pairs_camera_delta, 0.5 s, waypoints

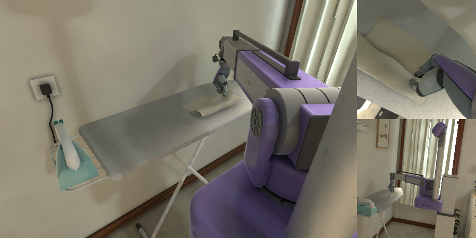R 223 -119 1068, 31 95 -7, -43 20 88, 2, tips 21 43 120, 21 57 122, 4 62 123, -13 64 119, -28 66 108. Camera 1386, -2 -85 -52

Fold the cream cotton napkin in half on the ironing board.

position x=-33 y=-14 z=+54 rotation rx=-7.9 ry=+2.8 rz=-4.7 grip=-2 thumb thumb_x=+1 thumb_y=+3 thumb_z=-1 index index_x=+0 index_y=-3 index_z=-1
